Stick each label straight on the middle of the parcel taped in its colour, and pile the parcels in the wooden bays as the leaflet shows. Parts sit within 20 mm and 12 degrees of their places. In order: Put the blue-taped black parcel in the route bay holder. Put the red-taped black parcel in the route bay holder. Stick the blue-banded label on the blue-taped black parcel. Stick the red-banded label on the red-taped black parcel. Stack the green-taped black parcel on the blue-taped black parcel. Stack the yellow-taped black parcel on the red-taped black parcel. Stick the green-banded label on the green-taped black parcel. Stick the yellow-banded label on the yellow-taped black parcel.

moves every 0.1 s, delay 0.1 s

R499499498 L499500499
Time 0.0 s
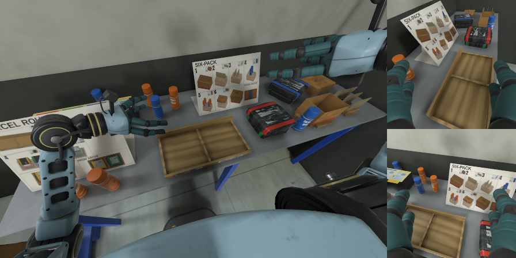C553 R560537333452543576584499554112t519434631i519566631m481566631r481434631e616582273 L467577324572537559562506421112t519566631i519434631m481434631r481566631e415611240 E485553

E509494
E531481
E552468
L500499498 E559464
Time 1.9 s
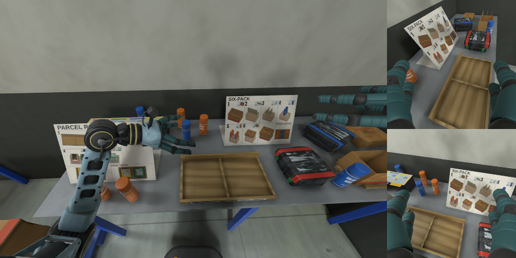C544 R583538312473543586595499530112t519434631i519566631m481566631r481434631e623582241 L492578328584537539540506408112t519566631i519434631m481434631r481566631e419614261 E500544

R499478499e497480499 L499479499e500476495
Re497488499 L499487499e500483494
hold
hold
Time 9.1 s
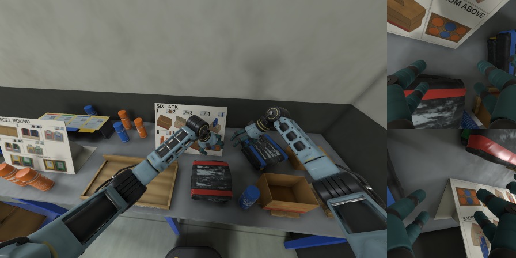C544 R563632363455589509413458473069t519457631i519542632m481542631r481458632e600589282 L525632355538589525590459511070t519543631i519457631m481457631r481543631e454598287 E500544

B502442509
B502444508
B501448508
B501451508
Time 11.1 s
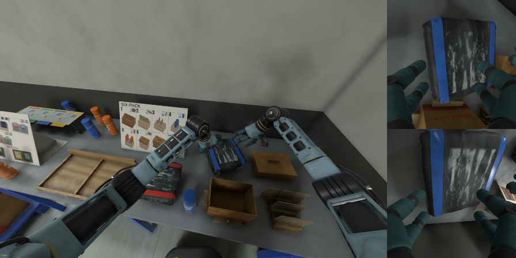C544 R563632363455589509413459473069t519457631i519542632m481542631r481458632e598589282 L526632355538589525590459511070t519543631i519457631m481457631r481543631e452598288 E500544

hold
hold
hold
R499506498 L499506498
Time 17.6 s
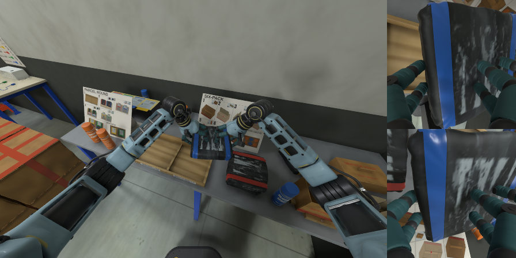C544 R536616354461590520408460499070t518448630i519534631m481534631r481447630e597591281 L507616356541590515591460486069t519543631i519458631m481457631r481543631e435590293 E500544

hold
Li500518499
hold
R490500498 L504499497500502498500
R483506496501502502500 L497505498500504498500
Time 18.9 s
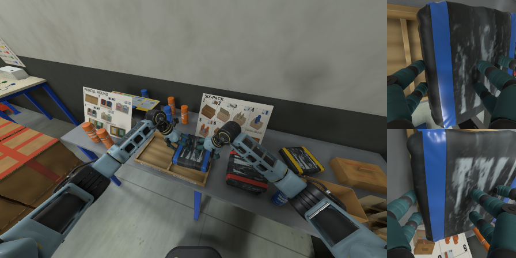C544 R513637349467590529411461522070t518448630i519534631m481534631r481447630e584602279 L485637358544589504584460464070t519543631i519457631m481457631r481543631e425594288 E500544

R487535500 L501536499
R493533502 L506534500
R495529503 L508529500
R495524502 L508525498e517506500
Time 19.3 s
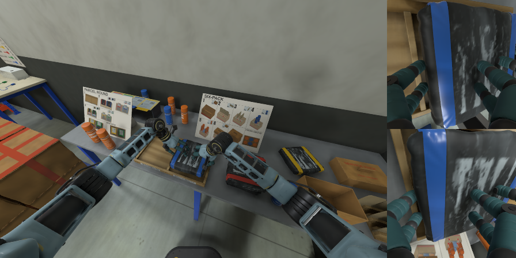C544 R511649349468590530411461524070t518448630i519534631m481534631r481447630e581605277 L483649359545589503583460462070t519543631i519457631m481457631r481543631e427596287 E500544

R494519501 L507520496i500517499e513506499
R494513500 L507514495
R494508499 L507508496
L507503496
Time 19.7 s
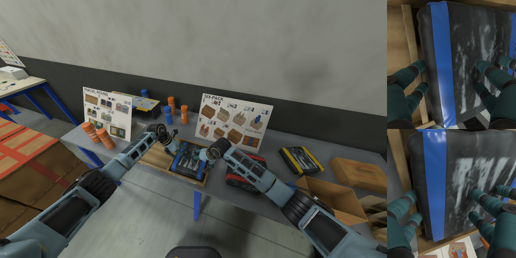C544 R512655350468590530411461523070t518448630i519534631m481534631r481448630e581606276 L483656359544590503584460462070t519543631i519457631m481457631r481543631e430597287 E500544

R494502500 Lm500522498
Rt500512501i500501500m500502500r500514501
Rt500511501i500502500m500503500r500513501
Ri500503500m500504500r500511501
Rt500507501i500502500m500502500r500507501 L507499497t500504500i500513500m500518500r500504500
R495501500t500502500i500499500m500499500r500502500 L506499498i500512500m500517500r500505500
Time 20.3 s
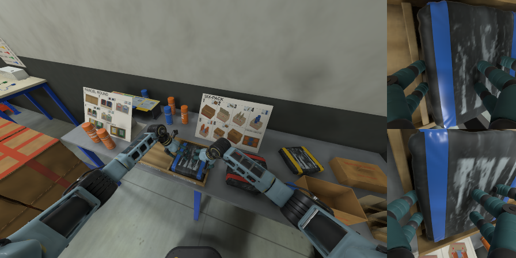C544 R512655350469590530411461523071t518449630i519536631m481536631r481448630e580606276 L483656360544590503584460462070t519543631i519457631m481458631r481543631e430597287 E500544

R496501500t500499500i500499500m500499500r500499500 L503499499t500503500i500511500m500516500r500505499
R499500499t500498500i500502500m500501500r500498500 L499498500r500502500
R502497498 L495495501i500509500m500514500
R505492497 L494490502i500506500m500511500r500499500
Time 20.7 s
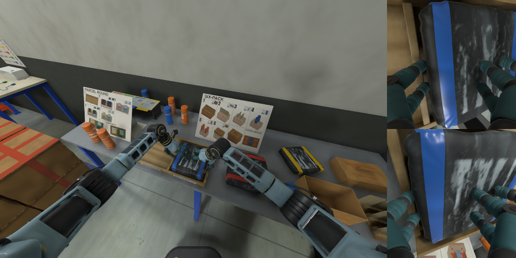C544 R511655350468590530411460523077t518444629i519536631m481536631r481443629e581606276 L483656360545589503583459462070t519547631i519461632m481461632r481548631e430597287 E500544

R506484497t500502501r500502501 L494483501i500502500m500507500
R507474497500499501500t500502501r500502501 L496474499500499499500i500495500m500501500
R510467499500496500500t500503501i500505500m500505500r500504501 L503469496499497499500i500490500m500497500
R517464501500491499500t500506501i500509500m500510500r500507501 L514469492499492498500i500490499m500489499
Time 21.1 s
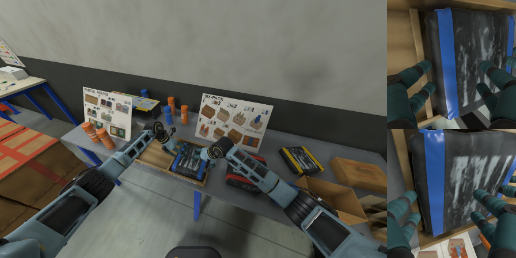C544 R513649349466589530412459522076t518445630i519538631m481537631r481445630e584605276 L481650360546589503583458463068t519547631i519463632m481468632r481547631e426596287 E500544

R526465504500485499500t500506501r500507501 L528472487498486496500m500487499
R537469507500479499500t500505501 L543478480498480494500i500496500m500489499e503515488
R545473508500474498500 L553483475497475493500i500498500e510520485
R550477509500471498500r500502500 L559487472497472493500e516522484
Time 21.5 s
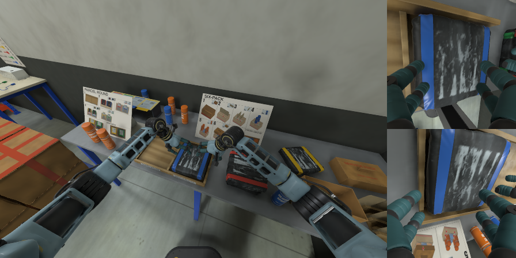C544 R522638351463590524408460505078t518452631i519546631m481546631r481451631e592599278 L491641356549587510586454479077t519547631i519454631m481456631r481547631e426600284 E500544

R551482509500470498500 L561488472497471492500e521521485
R551487510501470498500 L561489472497471492500e526519486
R551492510501470498500 L561489472497471492500e532518486
R550495510501470498500 L561489471497470492500
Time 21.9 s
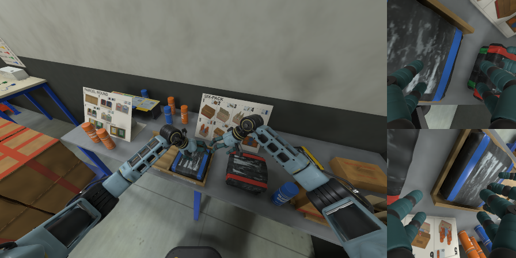C544 R540632354459590510411463472078t518453631i519547631m481547631r481453631e597591281 L512637347550583524584447511077t519547631i519454631m481454631r481547631e434607279 E500544

R550498510501470497500 L561489471497470492500e538509491
R549499510501470497500 L562489471497470492500e536500500
R548500509501471497500 L560490472498471492500e535491508
R546500508501472497500 L558493473498472492500e535485513
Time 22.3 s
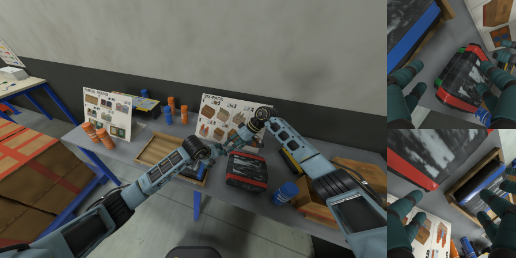C544 R555632357459591498424465446078t518453631i519547631m481547631r481453631e597587284 L531634339547581537572441537077t519547631i519454631m481454631r481547631e444609277 E500544

R541500507501475497500 L551496476498475493500e532478519
R531499505501481497500 L538499482498481495500e526477519
R520499503501487497500 L524501487499487496500e518480515
R510499501 L511501493
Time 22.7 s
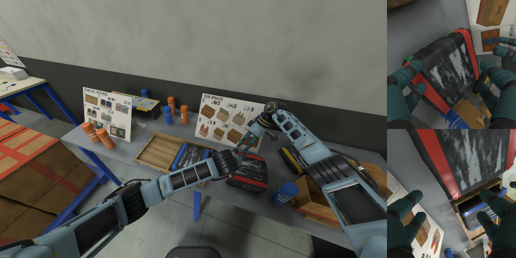C544 R571632360463592486445466424078t518453631i519547631m481547631r481453631e592579291 L550632331539578549551437559077t519547631i519454631m481454631r481547631e456601283 E500544

R503499499500497498500 L503500496
hold
hold
hold
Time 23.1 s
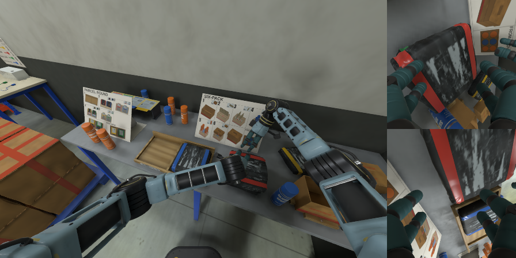C544 R573632360465593484448467421078t518453631i519547631m481547631r481453631e591578292 L553633330538577550548437561077t519547631i519454631m481454631r481547631e458600284 E500544

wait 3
R498499498
hold
hold
R499499498
B497496504
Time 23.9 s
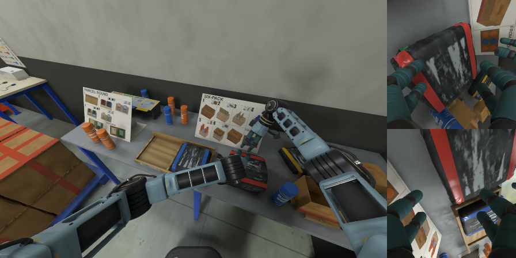C544 R573632360466593484447467422078t518453631i519547631m481547631r481453631e591578292 L553633330539577550548437561077t519547631i519454631m481454631r481547631e457600284 E500544

B491488513
B484477524
B477467535
B471458543
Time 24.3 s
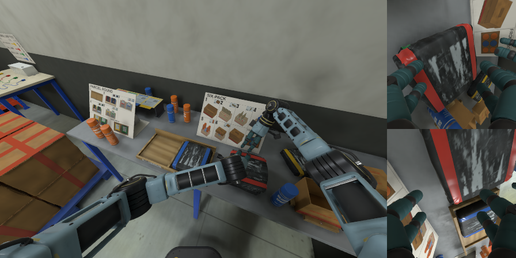C544 R574632360466593484447467422078t518453631i519547631m481547631r481453631e593578291 L553633329539577550547437561077t519547631i519454631m481454631r481547631e459600283 E500544

B466452549
B465449553
B465448554
R498500500 B466450551
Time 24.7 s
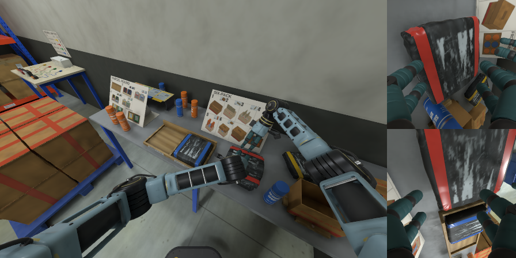C544 R573632361466593484447467421078t518453631i519547631m481547631r481453631e591578293 L553633330539577550548437561077t519547631i519454631m481454631r481547631e458600285 E500544

B469455546
B474463539
B480472530
B488482519
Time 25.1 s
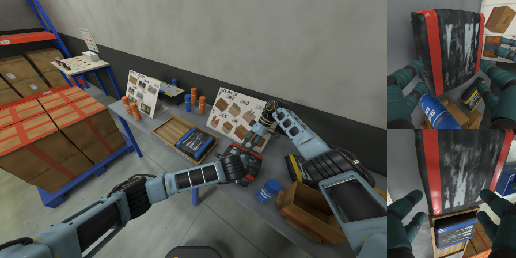C544 R572632361466593484448467421078t518453631i519547631m481547631r481453631e589578293 L552633331538577550548437561077t519547631i519454631m481454631r481547631e456600285 E500544

hold
hold
hold
hold
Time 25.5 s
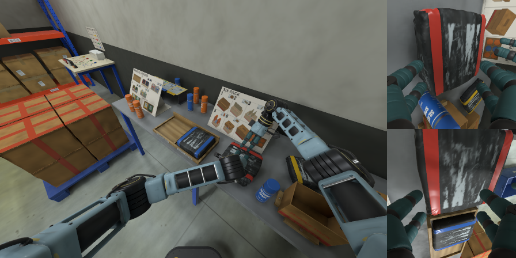C544 R572632360466593484447467422078t518453631i519547631m481547631r481453631e591578292 L552633330539577550547437561077t519547631i519454631m481454631r481547631e457600283 E500544

L502498496500500500500
L502499497
hold
hold
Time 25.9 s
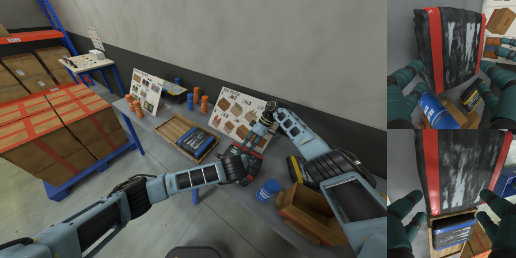C544 R573632360466593484447467422078t518453631i519547631m481547631r481453631e591578292 L553633330539578550548437561077t519547631i519454631m481454631r481547631e457600284 E500544

hold
L498499499
hold
hold
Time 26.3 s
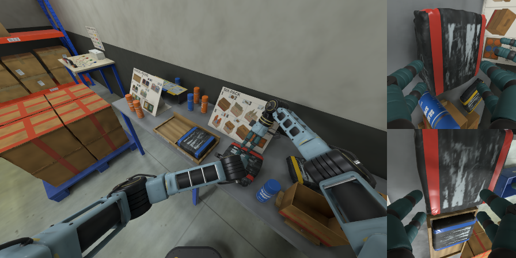C544 R573632360466593484447467422078t518453631i519547631m481547631r481453631e591578292 L553633330539578550548437561077t519547631i519454631m481454631r481547631e458600284 E500544

Rt500499500i500502500m500501500r500499500 Lt500499500i500501500m500501500r500499500
R499500498t500489500i500512500m500511500r500489500 L498500499t500488500i500512500m500512500r500488500
R499501498i500511500 L498502499e499496504
R501503497m500509500 L498504498t500488500i500512500m500512500r500488500e498494506
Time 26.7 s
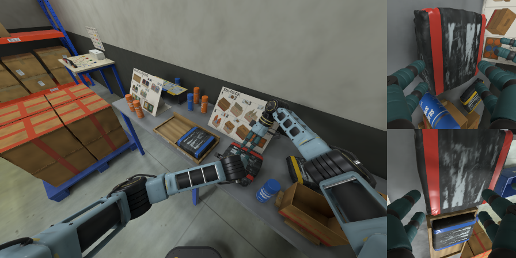C544 R573633360466593484447467422094t518444631i519554631m481554631r481446631e591578292 L553633330539578550548437561061t519538631i519461631m481462631r481539631e457600284 E500544

R502505496501500499500r500496500 L498506498499500500500t500499500i500502500m500502500r500498500e498493507
R503507495 L497508498t500492498i500512498m500512498r500488498e498495506
R503508494502501499500 L496510498499500501500t500495500i500505500m500505500r500495500e498495505
R502512494 L496513498i500504500r500496500e498494506
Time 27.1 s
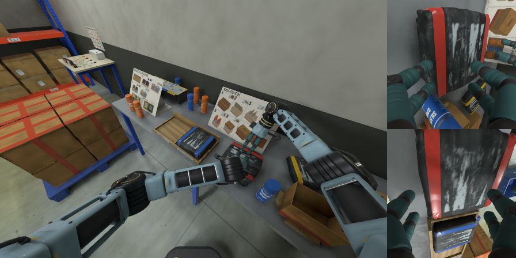C544 R574635359466593485447468421099t518442631i519557631m481558631r481442631e593579290 L552636330538578549548438562043t519530630i519471630m481471630r481529630e456598286 E500544

R502515494 L497516499499500501500t500491499i500513498m500513498r500487498e499492507
R500520495501500500500 L499520500t500500501i500500501m500500501r500500501e500492507
R499522495 L500523501t500502500i500498500m500498500r500502500e503491506
R496521494 L502522503m500494501e505490506
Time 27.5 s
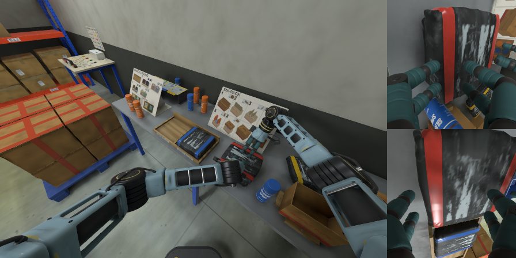C544 R575641358466593487447469421099t518442631i519557631m481558631r481442631e593582289 L552643330537579549548438562038t519527631i519474631m481474631r481526631e456595288 E500544

R495518492 L503518505i500497500r500503500e508489506
R493512490 L504512507e510489505
R492507489 L505506507e510490504
R492502490 L505502507
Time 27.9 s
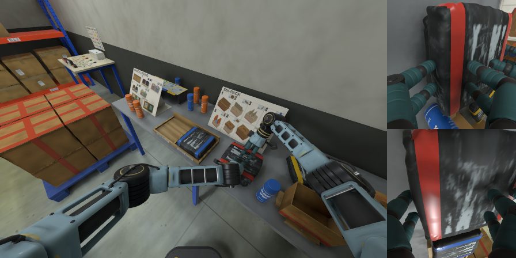C544 R573647356467594487446470421103t518439630i519557631m481558631r481438630e595585287 L553648332537579549548439563044t519529631i519469631m481469631r481529631e459592290 E500544

R493502492t501504501r500504501 L505501507m500502500
Rt501508502r500508502 L504502506
R496502496i500495501m500495501r500512504 Li500505500m500505500
Rt500514504i500490502m500489502r500518505 Li500507501m500507500
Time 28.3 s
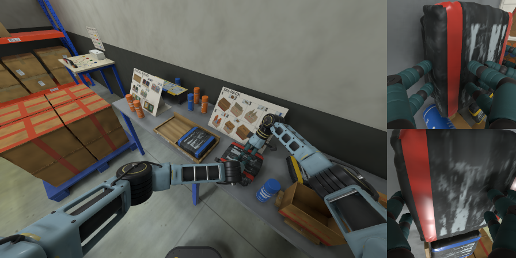C544 R573647355467594488446471421107t519433628i519557631m481557631r481433628e596586286 L554648333537580548549440563047t519529631i519466631m481466631r481529631e461591291 E500544

Rt500515505i500488502m500487502r500520506 Li500508501m500508500
Rt500514504m500492501r500519505 Li500509501m500509500
Rt500512503i500498500m500499500r500515504 L502501504i500510500m500510500
R496499495t500510503i500501500m500503500r500513504 L502499504i500511500m500511500
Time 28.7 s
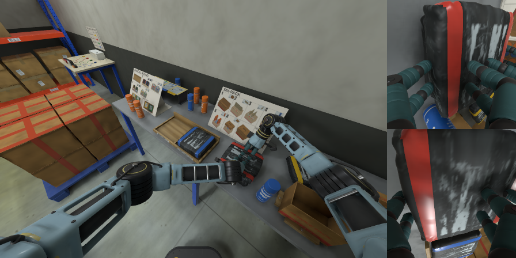C544 R573647355468594489446472421099t518435629i519550633m481547633r481434629e596586286 L554648333537580547549440563047t519529631i519466631m481466631r481529631e461590291 E500544

R495496495498500501500t500509503i500502500m500505500r500512504 L501496504i500512500m500512500
R491490493498502501500i500503499m500505499r500511503 L496490504502502498500i500513499
R485484491499504501500 L488484503502505498500i500514499m500514499
R474481486499509501500t500514504i500496500m500497500r500518504 L473480500502510498500i500516498m500516498
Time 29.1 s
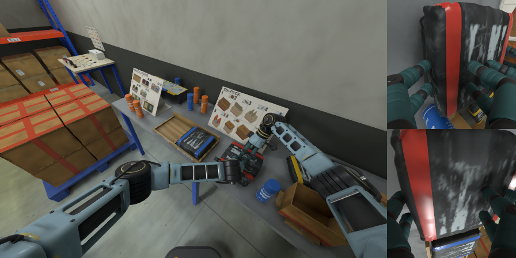C544 R572645354467594488445471422103t518433629i519552632m481551632r481433628e596586284 L553646333537580547550440563048t519529631i519465632m481465632r481529631e459590291 E500544

R463482481499513501500t500516504i500492501m500493501r500521505 L458480497502514498500i500517497m500517497
R452485476498518501500i500493501r500520505 L446483497502518499500i500518497m500518497
R445488474498520501500t500513504i500498501m500498501r500517505 L440486498501521499500i500519497m500519497
R442491472498522502500t500510503i500503500m500503500r500514504 L438489499501523499500i500520496m500519496e429479500
